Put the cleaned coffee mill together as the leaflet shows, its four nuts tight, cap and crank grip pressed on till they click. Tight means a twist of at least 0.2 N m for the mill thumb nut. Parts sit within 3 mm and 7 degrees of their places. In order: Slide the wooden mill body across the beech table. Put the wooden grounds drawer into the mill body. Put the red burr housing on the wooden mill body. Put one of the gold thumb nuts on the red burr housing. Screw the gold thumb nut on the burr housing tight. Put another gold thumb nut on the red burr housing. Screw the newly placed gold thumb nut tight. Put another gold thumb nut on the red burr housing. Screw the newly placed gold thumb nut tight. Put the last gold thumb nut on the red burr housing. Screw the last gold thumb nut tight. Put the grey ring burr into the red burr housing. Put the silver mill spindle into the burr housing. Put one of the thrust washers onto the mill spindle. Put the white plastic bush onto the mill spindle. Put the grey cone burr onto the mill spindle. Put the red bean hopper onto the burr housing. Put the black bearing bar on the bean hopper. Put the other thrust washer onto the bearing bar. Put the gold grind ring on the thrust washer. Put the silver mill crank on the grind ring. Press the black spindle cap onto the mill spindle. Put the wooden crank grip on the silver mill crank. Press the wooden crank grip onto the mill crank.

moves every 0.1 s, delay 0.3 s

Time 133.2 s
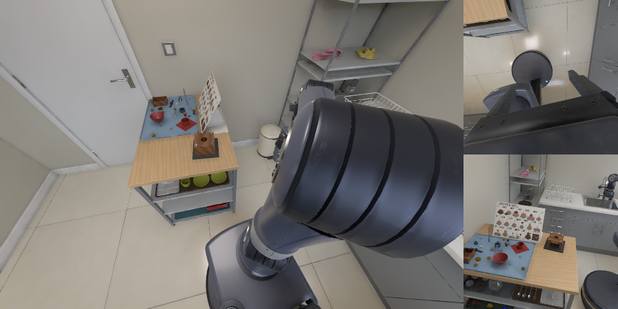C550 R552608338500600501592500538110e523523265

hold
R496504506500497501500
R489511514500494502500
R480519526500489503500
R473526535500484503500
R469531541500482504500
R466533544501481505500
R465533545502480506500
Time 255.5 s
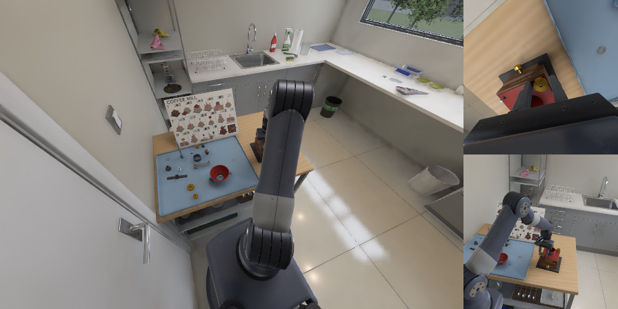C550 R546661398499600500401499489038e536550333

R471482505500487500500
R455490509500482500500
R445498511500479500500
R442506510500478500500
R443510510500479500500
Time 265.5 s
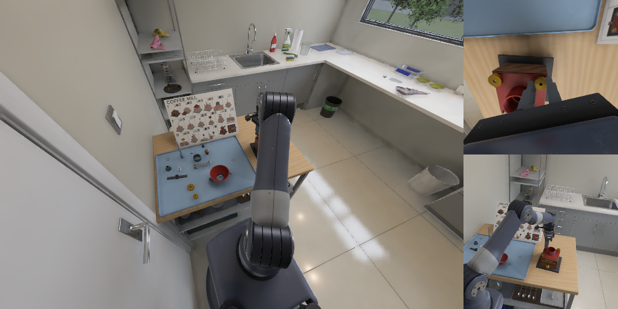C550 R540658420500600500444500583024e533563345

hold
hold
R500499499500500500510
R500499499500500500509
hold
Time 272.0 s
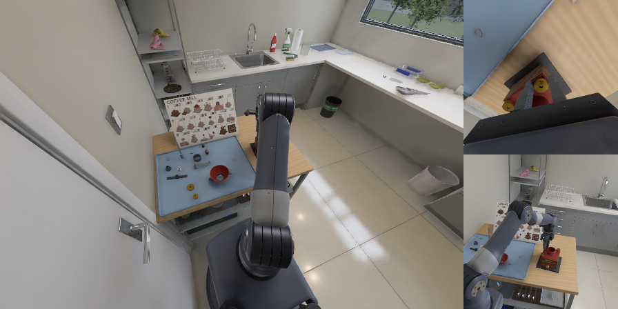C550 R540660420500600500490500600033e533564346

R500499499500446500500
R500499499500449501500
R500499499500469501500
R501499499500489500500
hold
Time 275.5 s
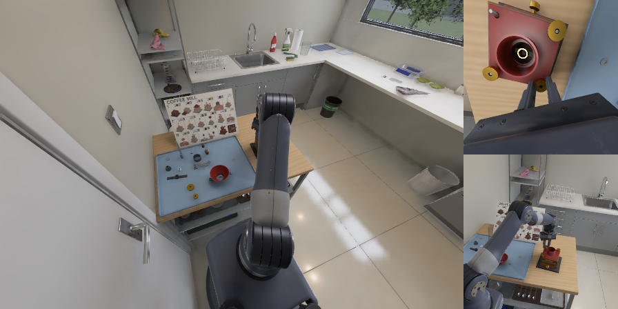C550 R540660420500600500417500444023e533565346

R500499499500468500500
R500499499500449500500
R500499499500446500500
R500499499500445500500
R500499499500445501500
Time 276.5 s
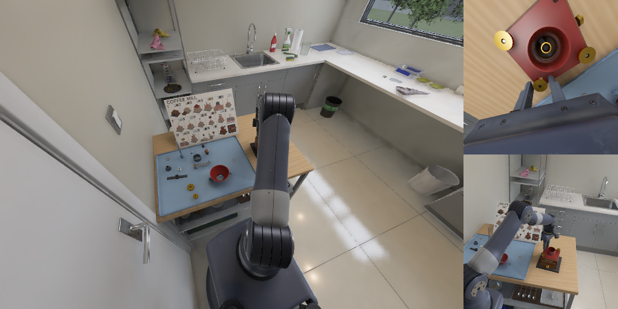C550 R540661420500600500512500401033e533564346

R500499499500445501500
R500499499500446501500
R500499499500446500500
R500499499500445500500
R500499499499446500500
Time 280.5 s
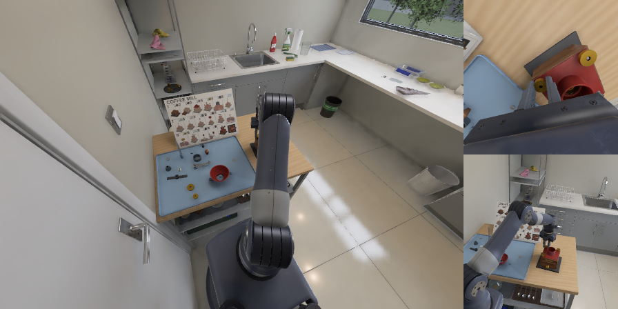C550 R540661420500600500597500474023e533565346

R499500498500554499500
R499500498500555499500
R499500499500554499500
R499500499501555500500
R499500499501555500500
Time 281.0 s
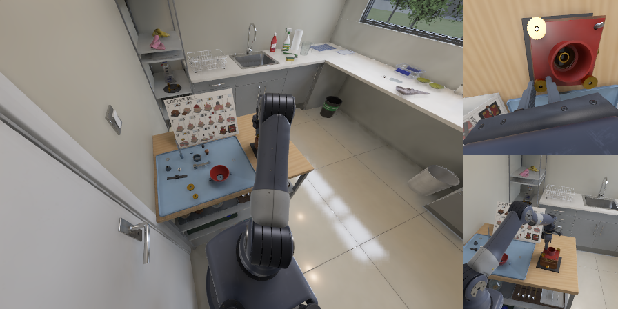C550 R540661420500600500528500404023e533565346

R499500499501555499500
R499500499501554499500
R499500499501555500500
R499500499501554500500
R499500499500547499510
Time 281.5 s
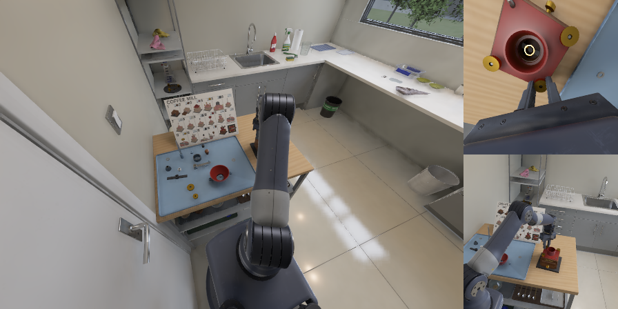C550 R540661420500600500439500421023e533565346

R499500499500508500500
R499499499501467500500
R501498499501449500500
R500499499500446500500
R500499500499444500500
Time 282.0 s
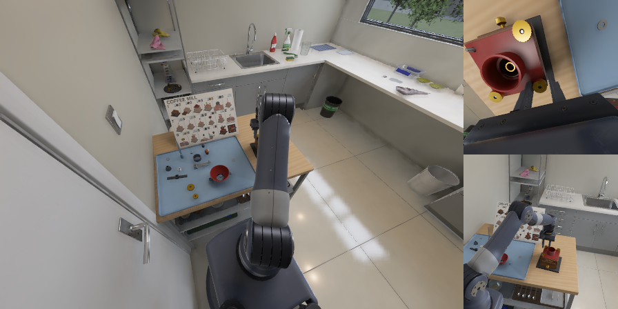C550 R540661420500600500410500456033e533565346

R500499499499446500500
R501499499500446501500
R501499499500445501500
R500499499500447500500
R500499499500447500500
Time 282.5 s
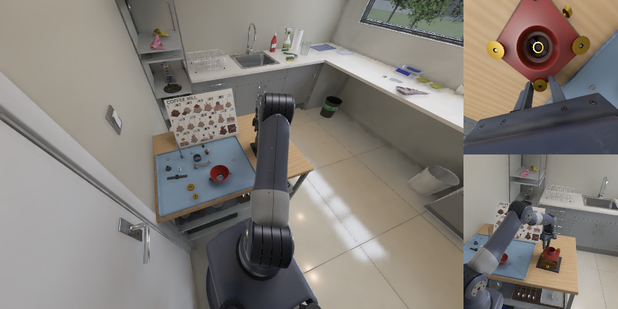C550 R540661420500600500493500400033e533565346

R500499499499445501500
R500499499499445501500
R500500499500445500500
R500499499500445500500
R500499499500446500500
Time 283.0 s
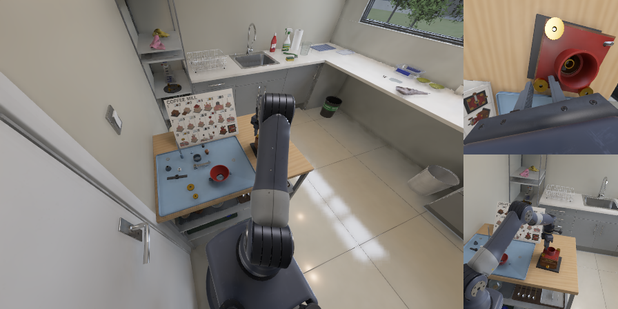C550 R540661420500600499582500442033e533565346

R500499499500446500500
R500499499499445500500
R500499499499446500500
R501500499500447501500
R501499499500445501500
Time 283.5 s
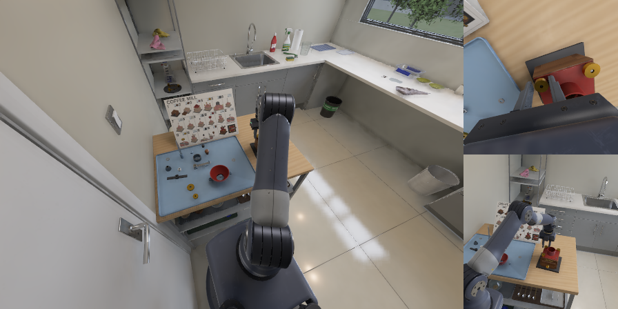C550 R540661420500600500591500542033e533565346

R500499499500446500500
R500499499500446500500
R500499499500445500500
R500499499500446500500
R500499499499445500500
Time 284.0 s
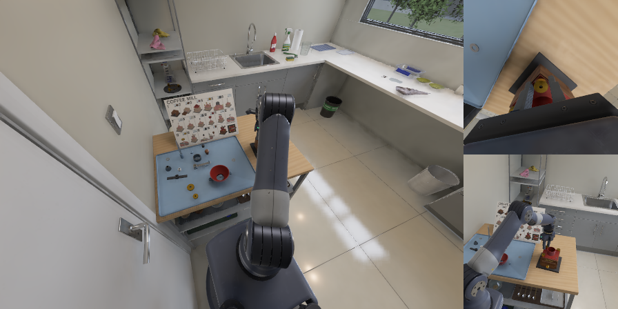C550 R540661420500600500510500599033e533565346

R500499499499445500500
R500500499500445501500
R500499499500449501500
R501499499500469500500
R500499499
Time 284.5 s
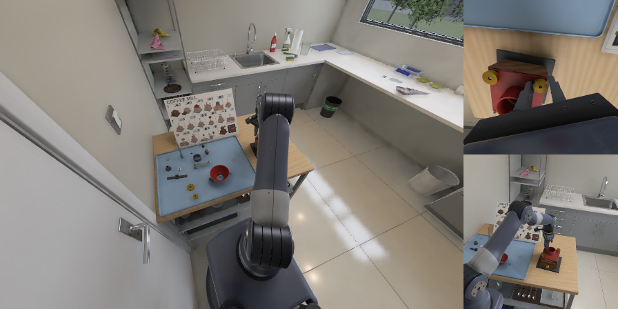C550 R540661420500600500419500559033e533565346

hold
R500499499500500500500
hold
R500499499500504500480
R500499499500523500500
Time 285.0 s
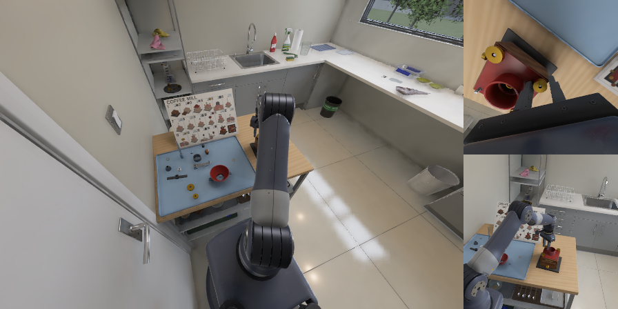C550 R540661420500600500406500535033e533565346

R500499499501543500500
R499500499501553500500
R500500499501556500500
R500500499500554500500
R500500499500555500500
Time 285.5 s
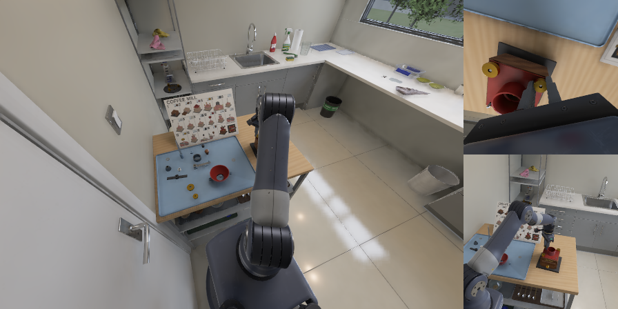C550 R540661420500600500438500579023e533565346

R499500499500554499500
R499500499500554499500
R499500499501554499500
R499500499501555500500
R499500499501554500500
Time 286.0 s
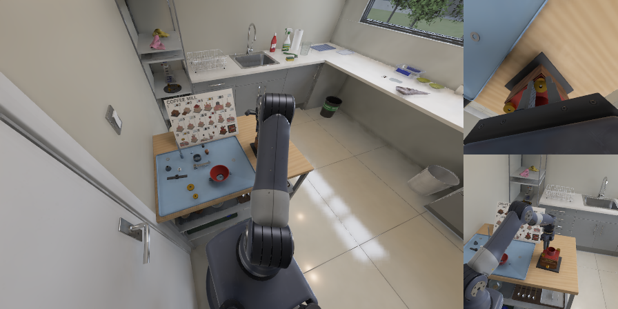C550 R540661420500600500527500596023e533565346

R499500499500555500500
R499500499500555500500
R499500499501554499500
R499500499501555499500
R499500499500554499500
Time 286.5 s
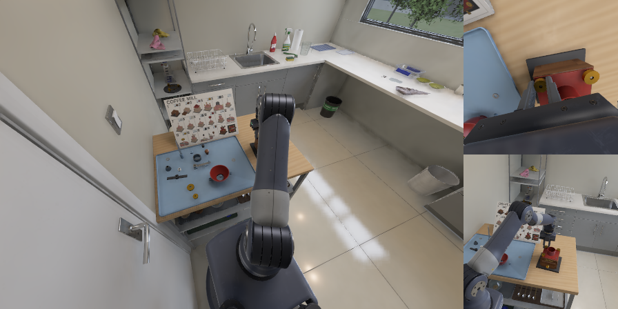C550 R540661420500600499599500516023e533565346

R499500498500555500500
R499500499501555499500
R499500499501553499500
R499500499500554500500
R499500499500555500500
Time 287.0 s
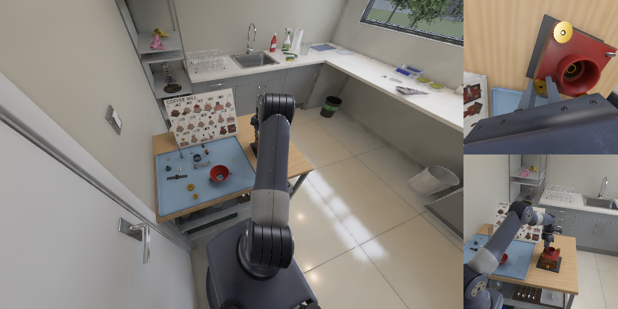C550 R540661420500600500571500429023e533565346

R499500499501554500500
R499500499501555500500
R499500499501555499500
R499500499500555499500
R499500499501554500500
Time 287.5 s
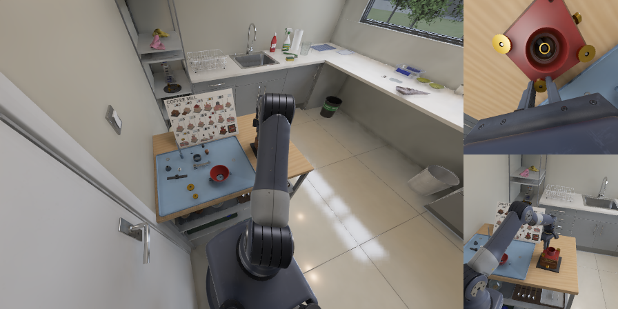C550 R540661420499600500467500406023e533565346

R499500499501555500500
R499500499500548499510
R499500499500509500500
R499500499500469500500
R501499499500452500500
